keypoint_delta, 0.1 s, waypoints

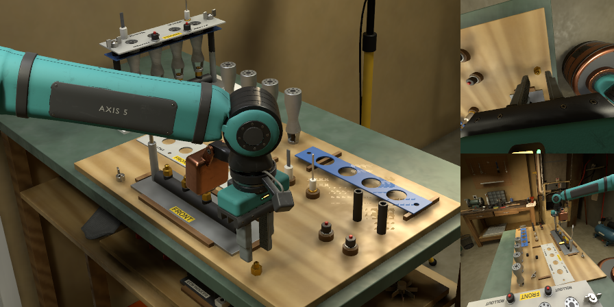R 8 693 941, 0 100 0, -75 0 -67, 32. Camera 1608, -2 48 87, 100 5 0

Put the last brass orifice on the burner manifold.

R500502499500500501500501501
